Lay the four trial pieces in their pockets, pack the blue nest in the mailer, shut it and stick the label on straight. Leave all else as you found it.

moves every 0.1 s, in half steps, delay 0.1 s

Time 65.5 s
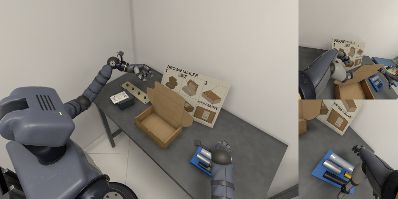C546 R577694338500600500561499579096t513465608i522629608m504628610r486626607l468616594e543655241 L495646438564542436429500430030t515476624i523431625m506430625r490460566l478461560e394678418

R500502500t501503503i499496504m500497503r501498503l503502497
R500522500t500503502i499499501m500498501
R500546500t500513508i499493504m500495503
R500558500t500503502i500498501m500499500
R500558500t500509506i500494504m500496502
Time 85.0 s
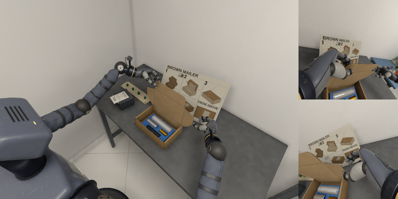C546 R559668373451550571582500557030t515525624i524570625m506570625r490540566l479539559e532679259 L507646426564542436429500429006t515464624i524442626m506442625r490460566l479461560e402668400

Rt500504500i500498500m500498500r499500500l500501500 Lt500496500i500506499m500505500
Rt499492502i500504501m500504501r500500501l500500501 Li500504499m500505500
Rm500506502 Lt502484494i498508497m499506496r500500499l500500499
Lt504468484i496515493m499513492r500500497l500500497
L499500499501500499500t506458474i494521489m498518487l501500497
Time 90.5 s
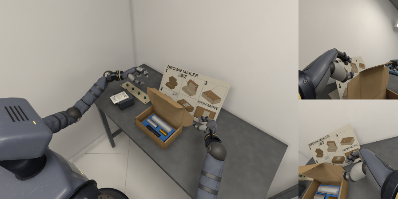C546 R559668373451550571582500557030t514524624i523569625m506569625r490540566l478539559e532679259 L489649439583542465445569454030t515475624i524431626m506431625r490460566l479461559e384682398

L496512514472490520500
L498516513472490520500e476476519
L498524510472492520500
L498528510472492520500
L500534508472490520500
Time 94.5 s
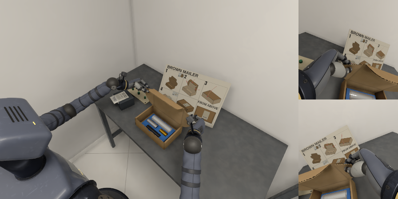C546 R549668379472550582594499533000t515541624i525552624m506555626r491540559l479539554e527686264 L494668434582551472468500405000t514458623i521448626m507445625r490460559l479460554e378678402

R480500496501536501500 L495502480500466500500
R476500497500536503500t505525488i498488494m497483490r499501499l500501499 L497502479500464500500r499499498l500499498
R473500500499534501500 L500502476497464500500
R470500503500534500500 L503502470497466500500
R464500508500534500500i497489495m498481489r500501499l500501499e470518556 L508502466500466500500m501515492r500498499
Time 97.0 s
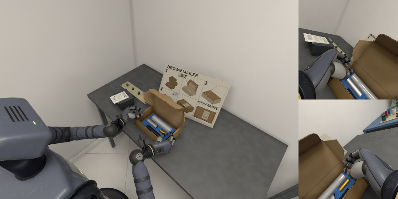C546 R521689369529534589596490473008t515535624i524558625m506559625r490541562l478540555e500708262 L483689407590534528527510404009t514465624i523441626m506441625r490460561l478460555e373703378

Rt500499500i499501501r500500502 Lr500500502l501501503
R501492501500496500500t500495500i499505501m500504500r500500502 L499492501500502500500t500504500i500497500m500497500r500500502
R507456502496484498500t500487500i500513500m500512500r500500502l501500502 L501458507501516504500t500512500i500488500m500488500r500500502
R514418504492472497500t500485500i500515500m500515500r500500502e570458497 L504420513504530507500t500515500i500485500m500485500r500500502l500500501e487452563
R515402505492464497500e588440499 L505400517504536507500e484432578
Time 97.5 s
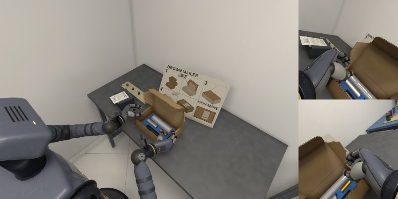C546 R522683369522536591598489481026t515527624i524568625m506567625r490541565l479540558e503707261 L484683408591536522519511402025t515473624i523433626m506433626r490459565l479461559e372702380

R515400505492462497500l500500501e588432499 L505400517502536509500r500501501e484424578
R517400507490462495500i500501500e584424498 L505400517504538510500e486418571
R519400507490462495500e580416496 L506400519505538509500e486412566
R526406511492462497500e571412493 L510406526504538507500e487408560
R533414516492462497500 L515414535502538509500
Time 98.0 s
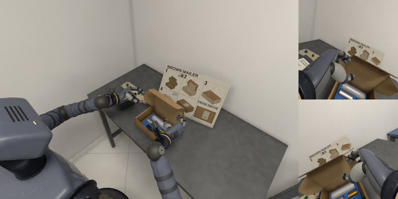C546 R525659371495542590598485513041t515519624i524575626m506575625r490541566l479540559e525688261 L485659411590542495488515402041t515481624i523425625m506425626r490460566l479462559e369681400

R545422524492462497500 L520422546504538510500
R558430529492462497500 L525432558504536510500
R568444534492462497500 L530446570502536509500
R570462536492464497500 L533462573502536509500
R565490533492464497500 L532490566504536507500
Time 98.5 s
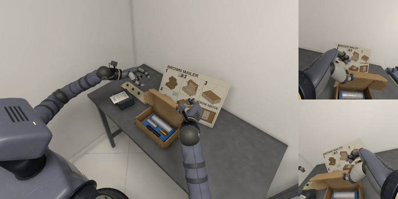C546 R539638378463551578585484551041t515519624i524575626m506575625r490541566l479540559e538667262 L492638424578551464450515414041t515482624i523425625m506425626r490460566l479462559e370658411

R555516529492464497500 L528518555504536507500
R543544524492464497500 L522546542502536509500
R531564520492464497500 L517562531504536507500
R523584517490462495500 L513584523505536509500
R516592512492464494500 L510592518505536509500
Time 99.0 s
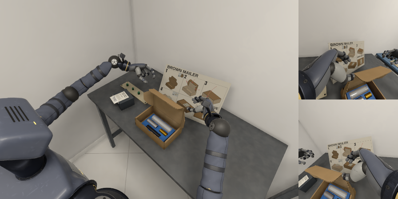C546 R550647384441558557562487577041t515519624i524575626m506575625r490541566l479540559e540664271 L497647436558558442424513437041t515482624i523425625m506425626r490460566l479462559e385653411

R511584509493468495500 L509584513504532507500
R509572508495474497500 L509570510504526504500
R508560506495478497500 L505560506504522504500
R491538502496486498500 L503538492504514504500
R476514500499494499500 L501514477
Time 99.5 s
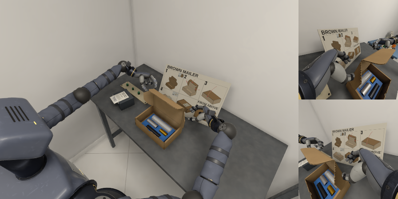C546 R553667385431562538541490591041t515519624i524575626m506575625r490541566l479540559e537667282 L499666438539562431410510458041t515482624i523425625m506425626r490460566l479462559e403651406

R465502497 L496502469
R465496497 L496500466
R466498501 L502500466
R468500507t501500500 L509500468t501500500
R470502511 L514500471t502500500
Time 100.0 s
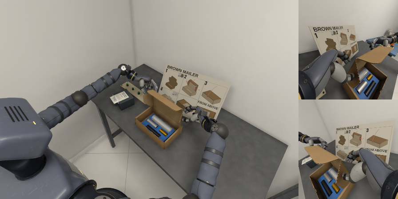C546 R544668385431563535538491592041t513519624i524575626m506575625r490541566l479540559e536670279 L499668430537563432409509460041t514482624i523425625m506425626r490460566l479462559e398657406

R471500515t502500501 L516500473e499506499
R479500513 L512500481
Rt503500501 Lt503498501
R496500501t504500500 Lt504498501
Rt504501500 Lt504497500
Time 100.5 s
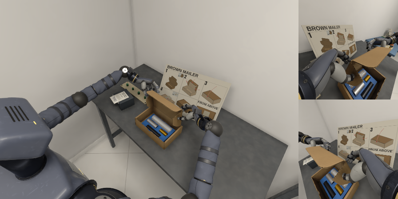C546 R539668388431563535538491592042t513518625i524575626m506575625r490541566l479540559e535671280 L502669425537563432409509460042t513483625i523425625m506425626r490460566l479462559e398659406

Lt504497500
R497500500501502499500t504501500 L499500496
R489502491509502492500 L492502488508500491500t504497500
R480504480519502483500 L483504481518502481500
R475508474524500476500 L476506476524500476500t504499500
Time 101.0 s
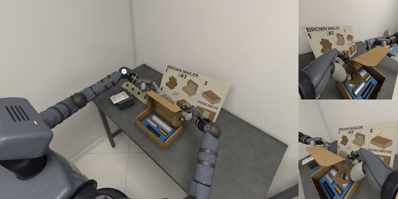C546 R538669387434564538538485591041t515519625i524575626m506575625r490541566l479540559e535672278 L501669424539564434409515461040t515480625i523425625m506425626r490460566l479462559e396661406

R473510473524500476500 L476510473524500476500
R475512474525500477500 L476514473524500476500
R476514476525500477500 L477516475524500476500e448544487
R476518476524500476500 L477518475524500476500e451542485
R476520476524500476500e480524451 L476518476524500476500t500501500i501501500
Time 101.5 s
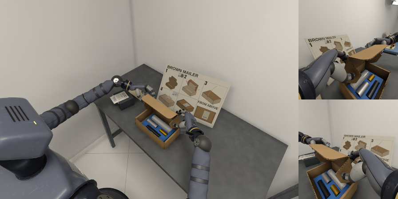C546 R532672380449567554532457584042t516519625i524576626m506575625r490541566l479540559e531680264 L495672418554567449416543468040t517480625i523425625m506425626r490460566l479462559e381674404

R477522477525500477500i500498500 L477522477524500476500
R478524482525500477500t501500500 L480524478523500477500
R478526482523500477500t500500499i500498499 L481526479523500477500
R480528483523498477500i500498499 L483528481524502476500t500500499
R483528483525498477500 L485530481523502474500
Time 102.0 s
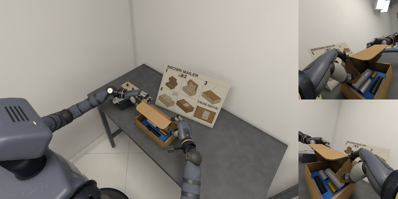C546 R527678375464563568519433572042t516518624i524576625m506575625r490541566l479540559e524688253 L489678413569563464428567480041t516481625i524425626m506425626r490460566l479462559e371686397

R484528485524500479500i500499500m500499500 L487530482521500476500
R489520491515500487500t500505500i500498500m500497499 L492518488514500485500t499500500i499502500
R497508497506500495500t500507500i500497500m500496499r500500497l500500498 L497508497
hold
Rt501506500i499495500m500498500r500500497l501500497 L501502499500500500500t501499501
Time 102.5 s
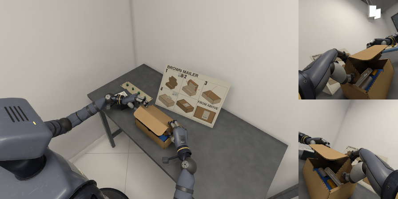C546 R525682373472557577510422562038t515521624i524576625m506572625r490541564l478540558e514697250 L487682411577557472438578490042t515482624i524425626m506425626r490460566l479462559e369695388

R499500501m500498500r500500497
Rt501503500l501501498 Li500502499
Ri500497499r500501498l500501498
Rt501501499m500501500l500500499
Rt501501500i500498500r500500501l500500501 L501500501i500502500
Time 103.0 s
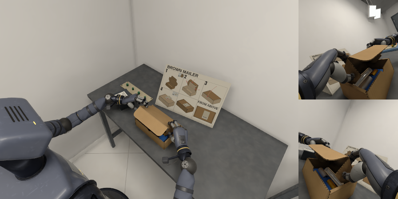C546 R525682373472557577510422562036t515521624i523574625m506570625r490541560l479541555e514697250 L487682410577557472438578490041t515482625i523425625m506425626r490460566l479462559e369695388

Rt501500500l500499502 Lt501499500
R503500497i500498500r500500502 L497500503
R507500493r500500502 L493500507
R510502491m500501501l500500501 L490500509
R510502491t500501500 L488500511t501498500
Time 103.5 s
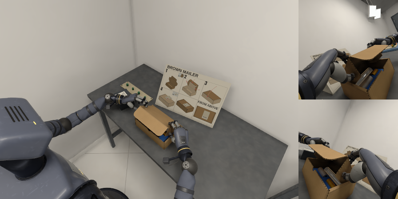C546 R525682372472557577510422562038t515520624i524575626m506571625r490541562l479539556e514697250 L487682411577557472438578490042t515482625i524425625m506425626r490460566l479462559e369695388

R507500493500498500500i500499500r500500501l500500501 L488486519
R503500497 L487464533t500501500i501500500m500499500
Rt500498500i500500499m500503500r499500502l500500502 L493454528497500508500t499510500i500490501m500490500
L501460504493500519500t499519500i500481501m500482500
L509468484491500526500t500524500i500475500m500477500e489442548
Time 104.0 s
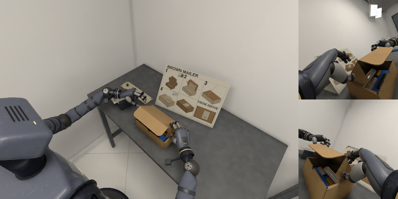C546 R527683371471557577509422562039t515520624i524575625m506574626r490541565l478539558e514697249 L484676417574560470435575489052t515487625i524420626m507419626r490460566l479462559e368691392

Ri500499500r500499501 L517476471488500532500t500519499i500485500m500482499
L519480467487502536500i500491499
Ri500498501 L520480466487502536500
L522482464487500533500
L522482464487498533500
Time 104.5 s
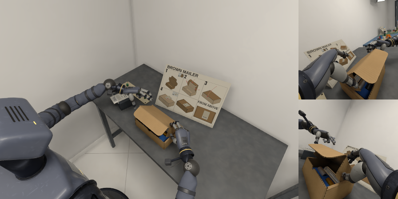C546 R527683371471557577509422562041t515519624i524576626m506575626r490540566l478540559e514697249 L488670409553576462415550483096t515509624i524398626m507397625r490460566l479462559e369675404

L520482463491496532500
Ri499498499 L522484462494494529500
L523486460497492527500t504497501
Ri500496499 L525486459499490525500t506494502
L528486459502486523500t507490504
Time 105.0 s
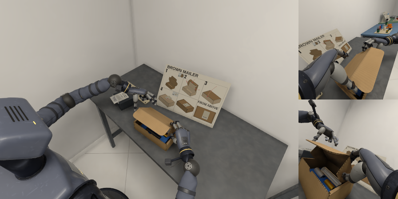C546 R527682371471557577509422562042t514519624i523577625m506575626r490540566l478540559e514697249 L492667399532586460406523476096t510517621i524399626m507397625r490460566l479462559e379664409

L528488459505482517500t508488504
Ri500496500 L523492460509480516500t502495501
Rt502500500 L522492462513478515500t498501500
L522494462516476512500
Ri500496500 L523496460518476511500
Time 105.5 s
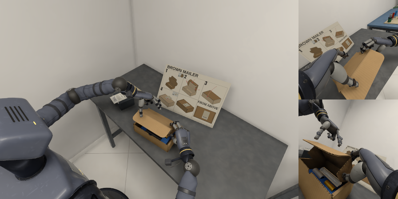C546 R527682371471557577509422562042t514518624i524575625m506575626r490540566l478540559e514697249 L498665389523593472409511460095t516508624i524399626m507397625r490460566l479462559e391655409

Rt502502501 L523496460521474508500t499501500
L523496460524472508500
Rt502502500 L523498460525472507500
L525498459525472507500e572458470
L525498459525472507500
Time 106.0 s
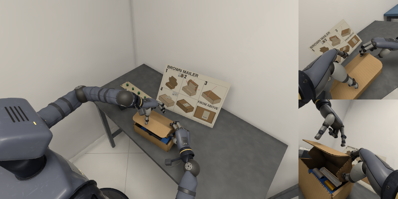C546 R527682371471557577509422562042t515518625i524575626m506575626r490540566l478540559e514697249 L505664379520598497421514441096t515509624i524399626m507397625r490460566l479462559e406647405

L523498460524472508500
Rt502502500 L516500473517480507500
Ri500497499
L499498501
L497498503500500500500
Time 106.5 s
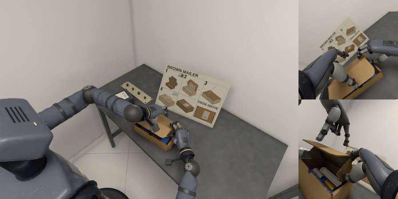C546 R527683371471557577509422562042t515518625i524575625m506575626r490540566l478540559e514697249 L509664373514598514431520431096t515509624i524399626m507397625r490460566l479462559e421640396

hold
Ri499497500
hold
hold
Rt502502500
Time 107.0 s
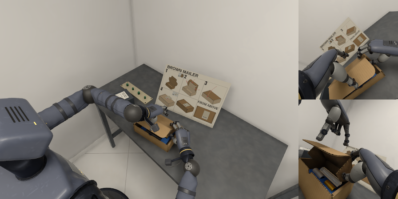C546 R527682371471557577509422562042t515518625i523575625m506575626r490540566l478540559e514697249 L509664373514598515431520430096t515509624i524399626m507397625r490460566l479462559e421639396

Rt502503499 Li499498499r500500502
Lt500501500i498497499m499499501r499500518l501503507
Lt500503499i498496498m498498500r498486543l500496532
Li498495498m498497500r496450551l496468547
Lr498438533l492438533
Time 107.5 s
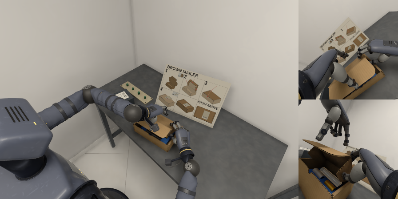C546 R527682371471557577509422562041t515519624i523575625m506575626r490540566l478540559e514697249 L509664373514598514431520431096t515511623i522398625m505395625r489454601l480462583e421639396

Ri500497499 Lr499452510l493442509
Lr501480499l498469496
Lr500492499l500489495
Rt501502501i500497500 Lr500496499l500496498
Ll500497498
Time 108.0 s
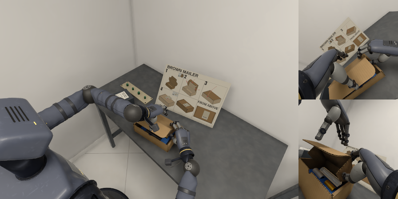C546 R527683371471557577509422562041t515519624i523575625m506575626r490540566l478540559e514697249 L509664373514598514431520431096t515512623i521398625m504394625r487395622l472399604e421639396

hold
Rt501501500
hold
hold
hold
Ri500497500
Rt501501499
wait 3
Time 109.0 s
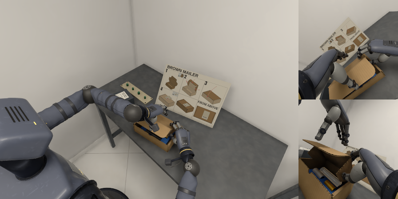C546 R527682371471557577509422562041t515519624i524575625m506575626r490540566l478540559e514697249 L509664373514598514431520431096t515512623i521398625m504394625r487393621l473399604e421639396

Rt501501500
hold
hold
hold
hold
hold
Rt501502501
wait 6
Rt501501499
hold
hold
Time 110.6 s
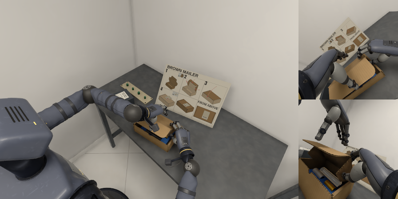C546 R527682371471557577509422562041t515519625i524575626m506575626r490540566l478540559e514697249 L509664373514598514431520431096t515512623i521398625m504394625r487393621l473399604e421639396

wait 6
Ri500497499
hold
hold
Rt500501501
hold
hold
Rt501501500
hold
Ri500497500
hold
Lt500497501i500499500m500503500r500503500l499499500
Rt501501499 L502504493497494503500e512490492
Re500498497 L507512483490486509500e524478481
